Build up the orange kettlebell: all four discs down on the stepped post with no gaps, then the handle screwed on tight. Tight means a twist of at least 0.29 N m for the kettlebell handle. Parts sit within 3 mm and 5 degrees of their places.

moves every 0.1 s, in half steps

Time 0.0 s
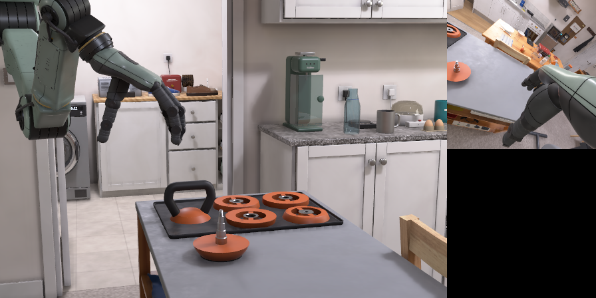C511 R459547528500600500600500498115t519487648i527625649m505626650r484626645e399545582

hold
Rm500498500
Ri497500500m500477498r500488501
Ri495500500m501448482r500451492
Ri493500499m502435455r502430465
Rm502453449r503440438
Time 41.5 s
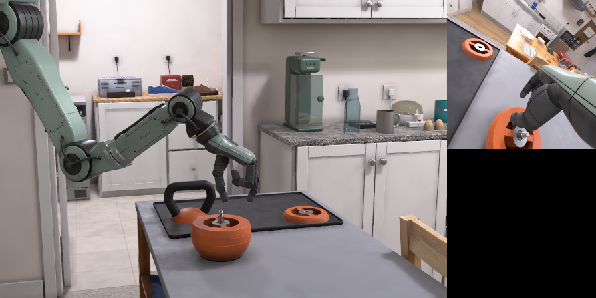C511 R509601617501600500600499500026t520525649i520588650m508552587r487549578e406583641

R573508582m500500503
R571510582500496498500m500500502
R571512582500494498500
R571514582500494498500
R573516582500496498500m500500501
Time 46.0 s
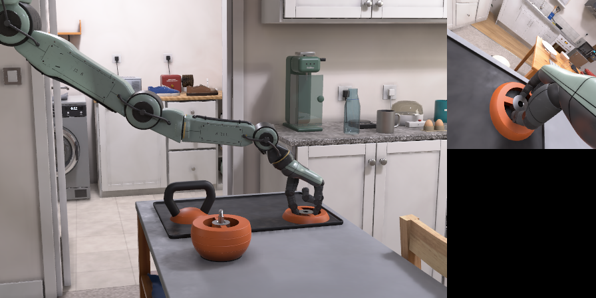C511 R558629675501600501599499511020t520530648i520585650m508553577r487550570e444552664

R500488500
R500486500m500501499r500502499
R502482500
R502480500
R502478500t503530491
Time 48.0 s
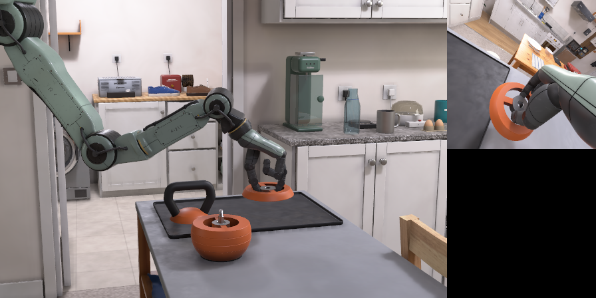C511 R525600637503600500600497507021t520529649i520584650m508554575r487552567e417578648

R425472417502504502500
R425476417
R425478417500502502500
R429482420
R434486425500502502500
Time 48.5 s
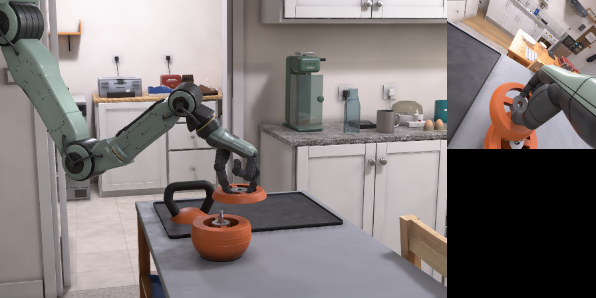C511 R506596614503600501600497504021t520529649i520584650m508554575r487552567e407582639

R445492440
R458496455
R473498472
R486500487
R495498495
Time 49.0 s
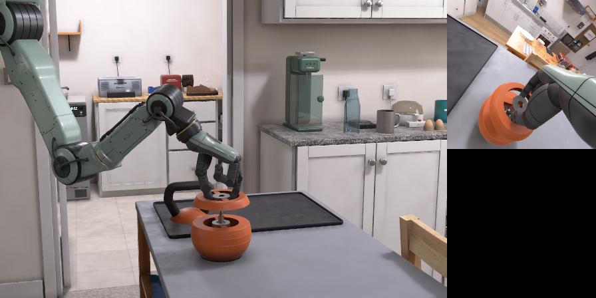C511 R496597603502600501600498504021t520529649i520584650m508554575r487552567e402584635

hold
hold
R498492502
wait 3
R497490504
hold
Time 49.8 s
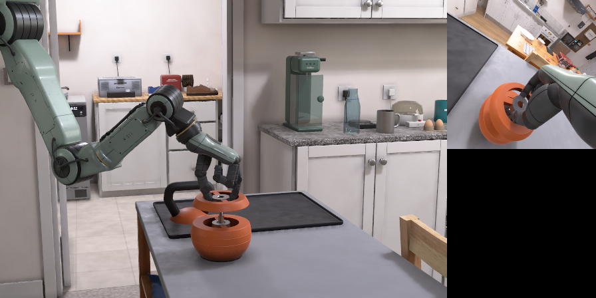C511 R496597603502600500600498504021t520529649i520584650m508554575r487552567e402584635

hold
hold
R498500500
R496508497
R496520499
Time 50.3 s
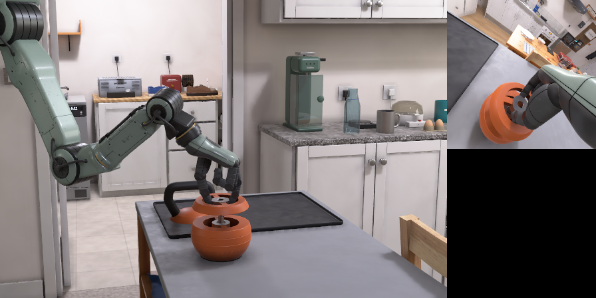C511 R496600602502600500600498504021t520529649i520584650m508554575r487552567e401584636

R498526500
R498522502
R498514502
R498510502
R498510500
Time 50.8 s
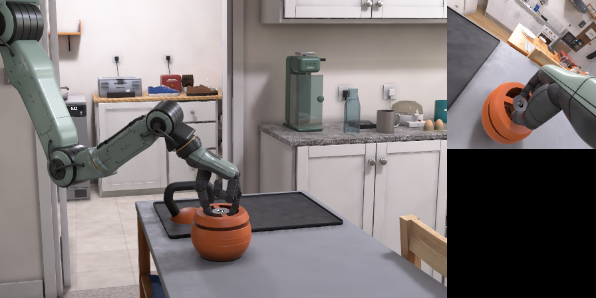C511 R496606603502600501600498504021t520530649i520584650m508554575r487552567e399586637

R498510500
R498508500
R496506499
R496504501
R498506500t501529490
hold
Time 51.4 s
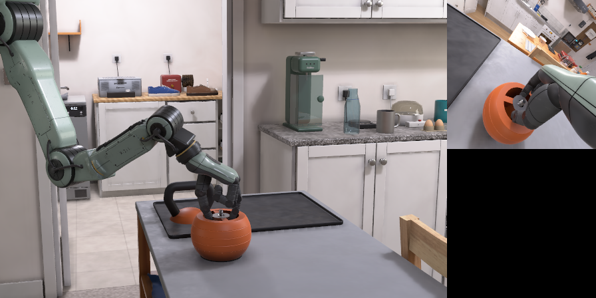C511 R496609602502600500600498504021t521530648i520584650m508554575r487552567e398586638

hold
R498508500t500515497i502484497
R498506500t500500501i500499500
R496504499t500499500i500501500
R498502500
R498498500t500499500i500500499
R498496502
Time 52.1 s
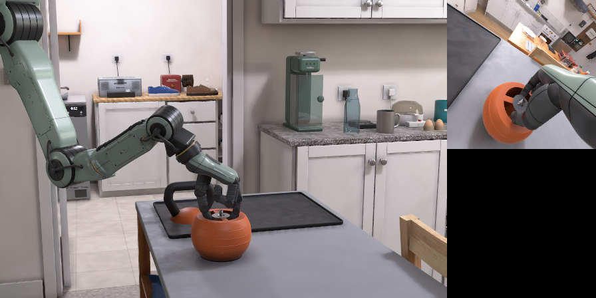C511 R496609602502600500600498504024t521528649i520588650m508554575r487552567e398586638

R498494502t500497500i500502500
R498490500t500496500
R500478500
R499464504500502500500t500496500
R493456523500508498500t500498500i500499500m500499502r500499502
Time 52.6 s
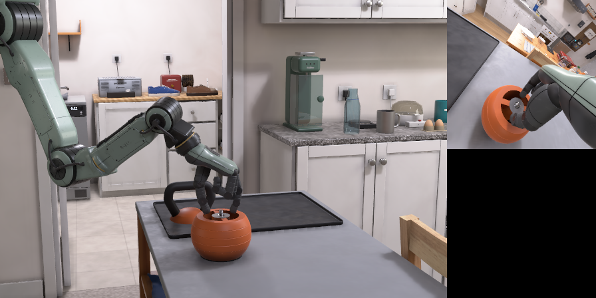C511 R496603603502600500600498502029t520524649i520589650m508554575r487552567e399585637

R486456546504514499500t499500500i500498500m500499507r500498506
R482466558507524497500t499501500
R482476558507530493500t499502500m500500507r500499507
R482484556507534493500m500500507r500499506
R482486556509534494500m500499506r500499505
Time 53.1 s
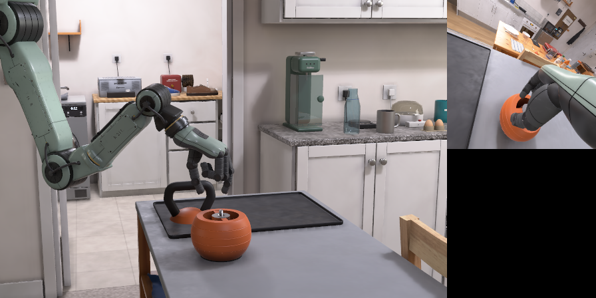C511 R491595619508600505597493476026t519525649i520587650m508553586r487549577e393590646

R482488556509534494500r500499503
R482490556509534494500m500500502
R482490556509534494500
R482490556509534496500r500500501
R482492556507534495500
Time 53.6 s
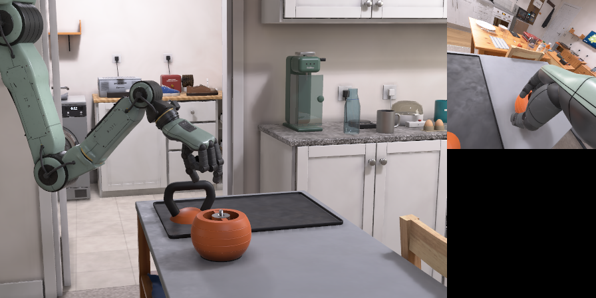C511 R486592634517598510583491445026t519525649i520587650m508552589r487549579e384593655

R482494556507534493500
R482494556509534494500
R482494558509534494500
R484494558509534494500
R484498558509534496500
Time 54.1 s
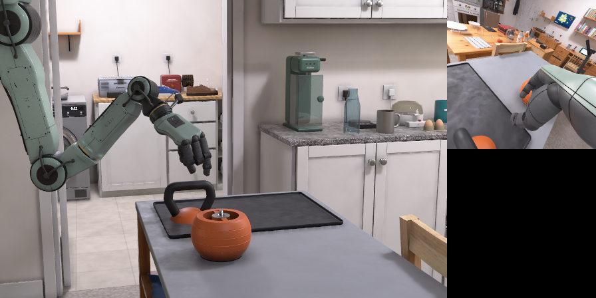C511 R481590650527596510559492420026t519525649i520587650m508552589r487549580e379594662

R484498558509534496500
R484498558509534496500
R482500558509534496500
R482504560509532496500
R480510567509528496500
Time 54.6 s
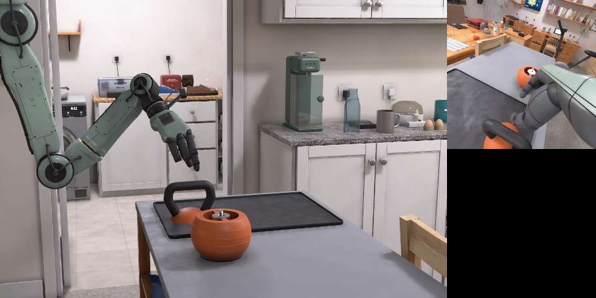C511 R476590666536593508530496405026t519525649i520587650m508552589r487549580e380594667

R482514570507522497500
R487518552
R494520529502502502500
R498514512
hold
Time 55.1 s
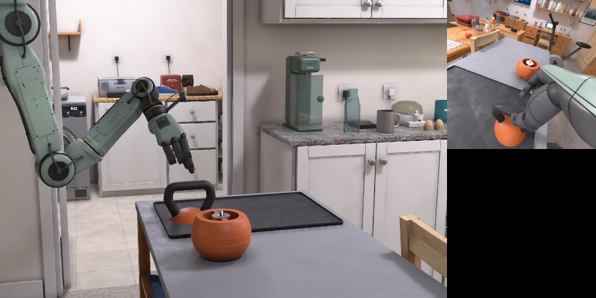C511 R473594675537593507523498403026t519525649i520587650m508552589r487549580e379594670

hold
hold
hold
hold
R500500498
R502502498
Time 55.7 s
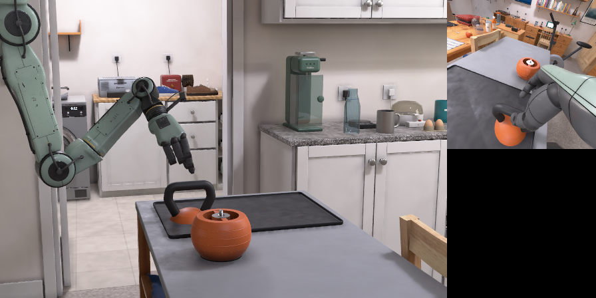C511 R473594675537593507523498403026t519525649i520587650m508552589r487549580e379594670

hold
hold
hold
R500510500
R500522500
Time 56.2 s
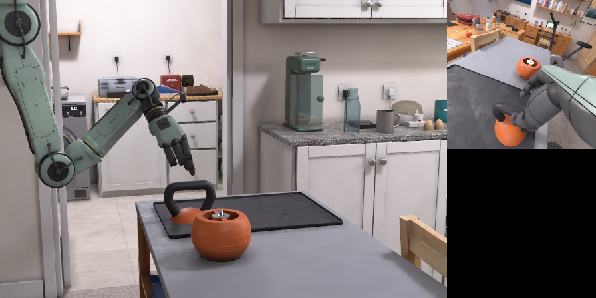C511 R474596675536593507523498403026t519525649i520587650m508552589r487549580e379594670

R500540500
R500552500
R500548500
R498536500
R498524500
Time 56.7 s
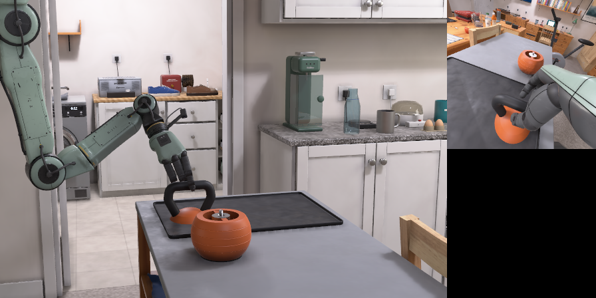C511 R473607675536593507523498403026t519525649i520587650m508552589r487549580e373595667

R500518500
R500510500
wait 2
Rt500501500i500497500
Rt500505500i500494500
Ri500494500
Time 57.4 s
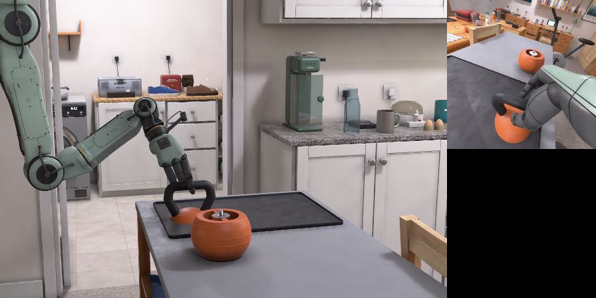C511 R474609675537593507523498403023t520526649i520585650m508552589r487549580e372595667

Rt500504500i501493500
Rt500504500i501493500
Ri501494500
Rt500504500i501494500
Rt500504500i500498500
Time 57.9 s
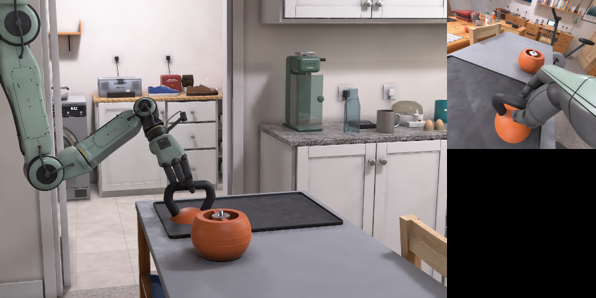C511 R474609675537593507523498403013t520532649i521577651m508553589r487549580e372595667

Rt500504500
Rt500504500
Rt500501500i501496499
Rt501511497i503484496m500500498r500500498
Rt502523492i504473490m500500496r500500496
Rt503531488i506466485
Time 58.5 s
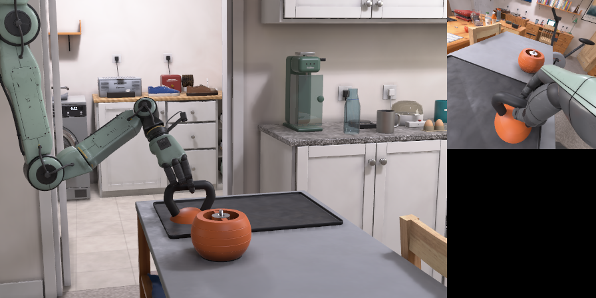C511 R474609675536593507523498403007t520537648i521574650m508553586r487549577e372595667

Rm500500496r500500496
R500494502t503531488m500500496r500500497
R500488502i506467486m500500496r500500497
R500484500m500500496r500500497
R498480500
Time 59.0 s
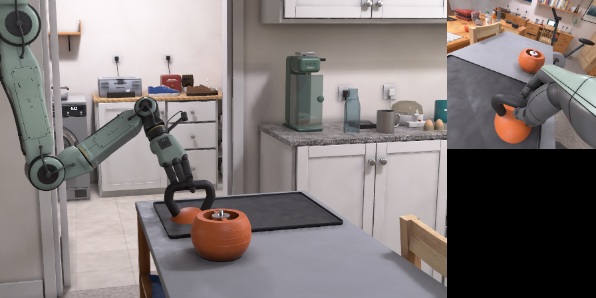C511 R474609675536593507523498403007t518537648i522574651m508553581r487549572e372595667

R498478500t505531488m500500496r500501497
R498476500
R496472499m500501497r500501497
R496458497
R499450494t508531488r500501498
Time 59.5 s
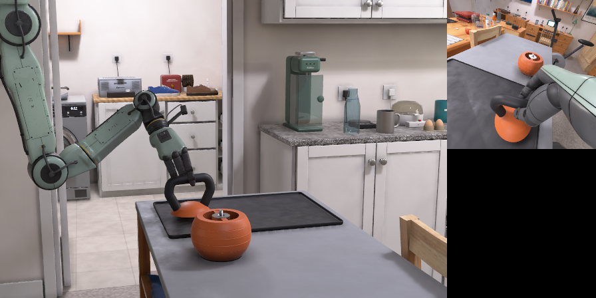C511 R474603675536593507523499403007t517537648i522573651m508554576r487550568e374595668

R501448486
R505446468500494500500
R510440453500488498500
R515440436500478498500
R517442426498470500500
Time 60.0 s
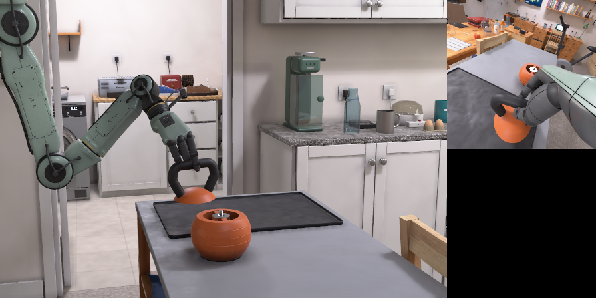C511 R478590663535593512536499407007t518537648i522573651m508554576r487551568e379594667

R518448424498466500500
R518452424498466498500
R518456424500468498500
R520460424500468498500
R520464422498466498500t508531488m500500499r499501500
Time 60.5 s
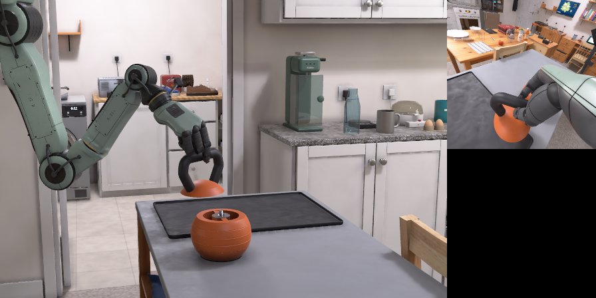C511 R484581643529593523564499423007t518537648i522573651m508554576r487551568e386593659

R521464421498466498500
R521464419498466498500
R522466415500466498500
R522472413500464498500
R524474411500464498500t504531488i505467485
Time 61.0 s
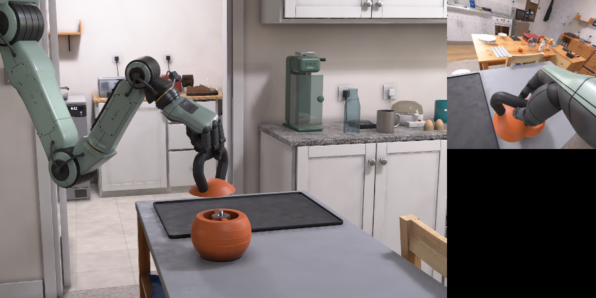C511 R491575620520593532586499449007t519537648i522573651m508554575r486552568e398587643

R524480415500470498500
R521488419498478498500
R516498434498488498500
R509504455500496500500
R505508476500500500500
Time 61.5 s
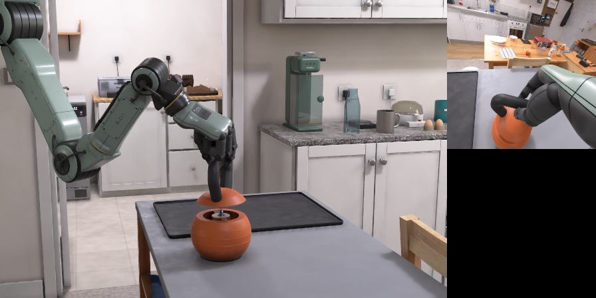C511 R496576602515593535593499463007t517537648i522573651m508554575r486552568e404580629

R502506492
R498500500
hold
hold
hold
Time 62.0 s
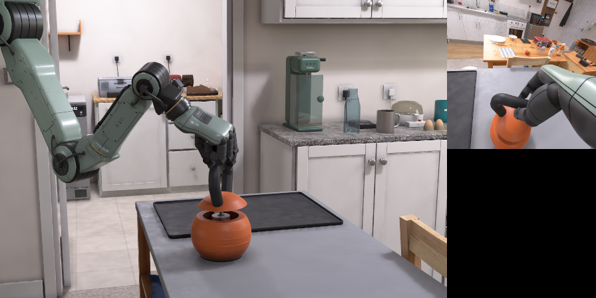C511 R497578602515593534593499462007t517537648i522573651m508554575r486552568e404581629

hold
Rt508531488
R495488503
hold
hold
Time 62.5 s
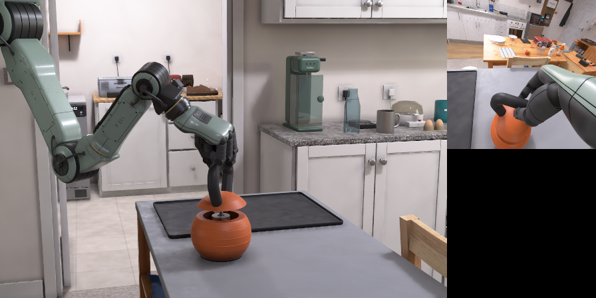C511 R496578602515593534593499462007t518537648i522573651m508554575r486552568e404581629

R496488499
hold
hold
R496490499
R494494499
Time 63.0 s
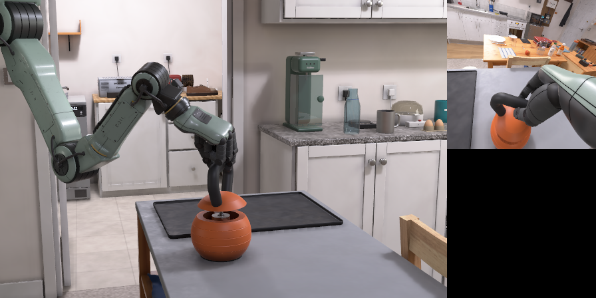C511 R496578602515593534593499462007t518537648i522573651m508554575r486552568e404581629

R494498499
R494498499
R494496499
R494496499
R494498499
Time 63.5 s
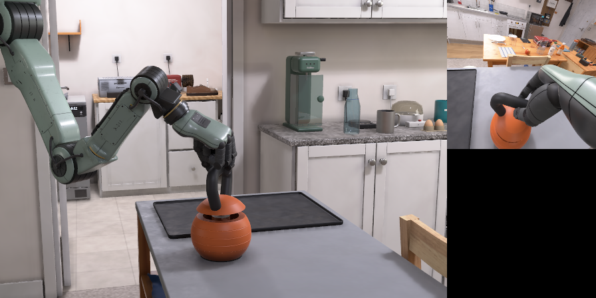C511 R496580602515593534593499462007t518537648i522573651m508554575r486552568e402582630

R496500501
R496502501
R496504499
R496506499
R498504500
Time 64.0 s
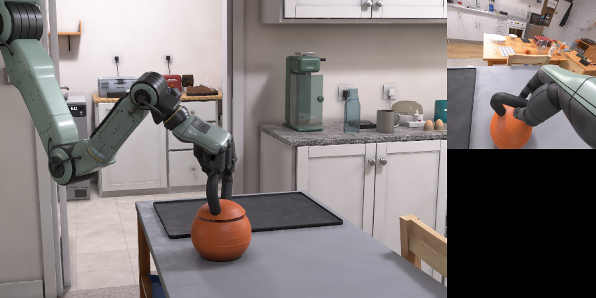C511 R496583602516593534593498462007t519538648i522574651m508554575r486552568e401583631

R496504499
hold
Rt503529488
hold
R492500498500502500500t504530488i506465484
R490500498500510500500t504531487i506464483
R490500498500522502500
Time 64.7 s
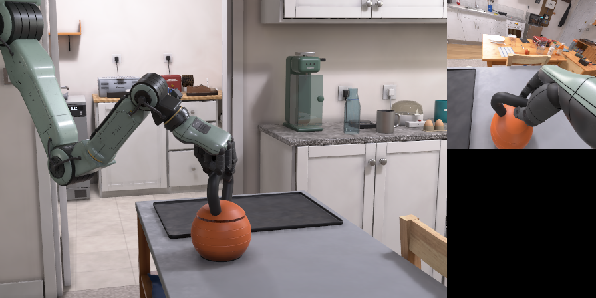C511 R496584603517593534592498460006t519539648i521574651m508554575r486552568e400583632

R488500498500530502500
R488500500500534500500
R488500500500532500500
R490500500500526502500
R490500500502522502500
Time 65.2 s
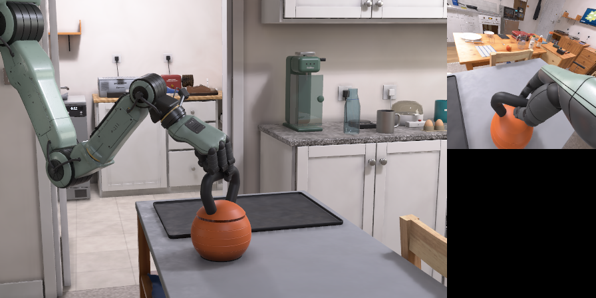C511 R496584603526593528577497437006t519539648i521574651m508554575r486552568e397586638

R488500500502522502500
R488500500500528502500
R487500501500534502500
R487500501500532502500
R487500501500526502500
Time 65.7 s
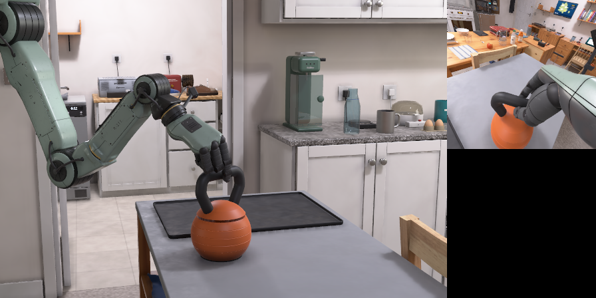C511 R496584603532592521559498419006t519539648i521574651m508554575r486552568e397588643

R487500501500516502500
hold
hold
R490508500t503526490i505469487
Rt503520494i503481494m500500501
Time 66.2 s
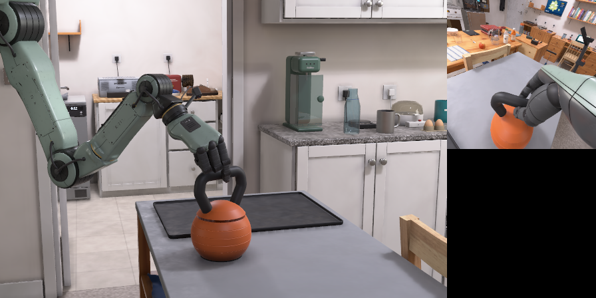C511 R496584603534592518553497415006t519539648i522574651m508554575r486552568e397588644

Rt502503501i499502501m500499504r501499502
Rt499472504i497526502m500498508r501498505
Rt498458502i497545498m500498510r500499507
Rt500452498i499535499m500500505r500500508
Ri500524496m499501507r500499507
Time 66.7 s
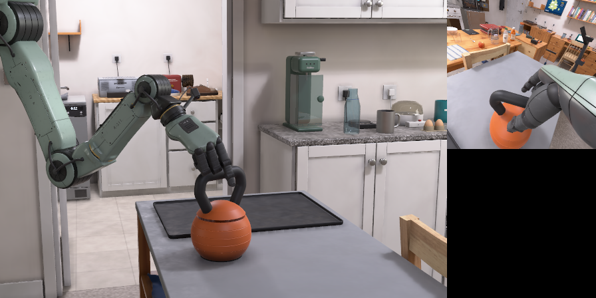C511 R495585603533593518553498415062t519502651i520614651m508552585r486550575e396588644

Rt501485497i500511497r500498505
Rm500500503
Rm500501503
R504502501
R518496504493494505500
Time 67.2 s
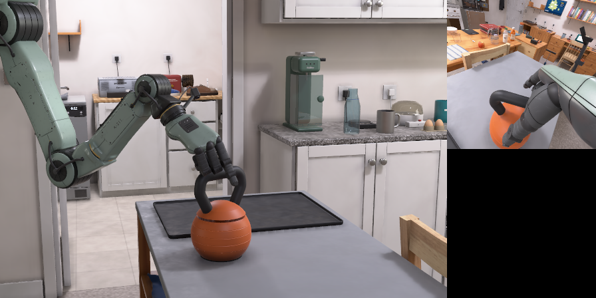C511 R495584603533593518553498415082t520487647i520624649m508552589r486548580e396588644

R536490505484488509500m500500502
R551486509480488510500
R560484506480488508500m500500499
R566484495480486508500m500500499
R571484482480486508500
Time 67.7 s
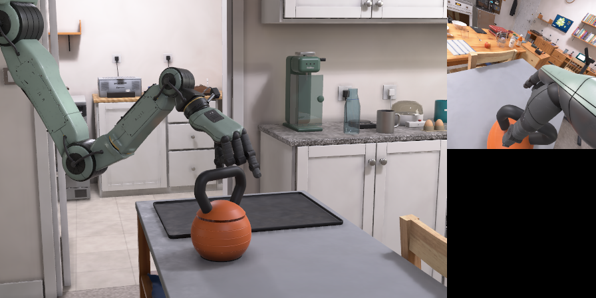C511 R509581603523597505563488423082t520487647i520624649m508553590r486548580e409582644

R569488461480486508500
R561492443478486508500
R531494421478488506500t500505502
R492496411480488506500t499505502
R442496425487492503500t499505501
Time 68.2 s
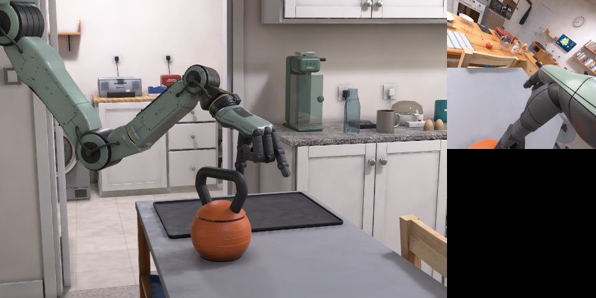C511 R520579586515598489574481435084t521485647i520624649m508553590r486548580e418575637

R405498454t498504501
R397500505t497501500
R414500552t499498500
R454502586
R497502604t500495499
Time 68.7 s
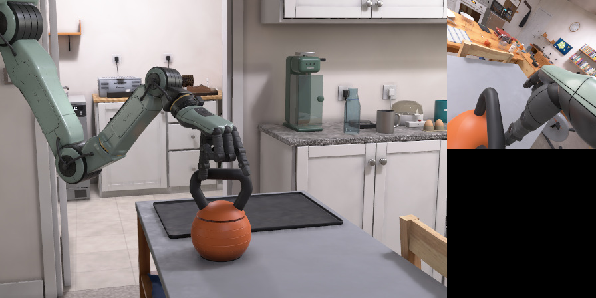C511 R498579590517598486574478437079t518490648i520624649m508553590r486548580e403585641

R547502589
R584502560
R600502510t502498500
R595502465
R561500423t503502501
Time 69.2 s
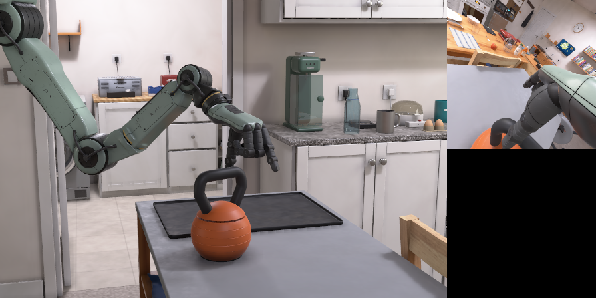C511 R518579600515598486575480437086t519483646i520624649m508553590r486548580e416578644

R519498398t502504501
R465498403
R424498425t498504501
R402502472t498501501
R400500520t496500500
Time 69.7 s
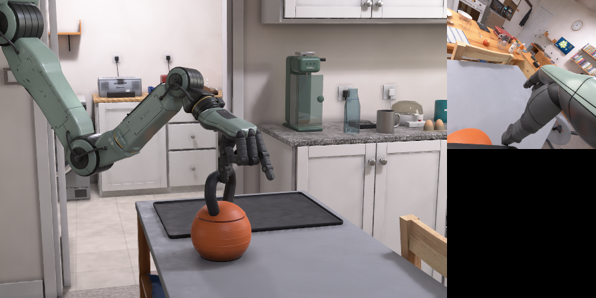C511 R508579581516598487574479436081t521488648i520624649m508553590r486548580e411579636

R427500569t498499500
R464502597
R516502599
R561502582t501497499
R594502540
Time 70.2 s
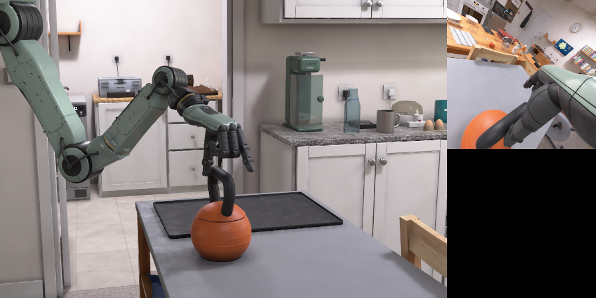C511 R503579602516598486574479437082t517487647i520624649m508553590r486548580e406584646

R603502495t503499500
R582500448
R551498412
R498498400t500502501
R452498406t499504501
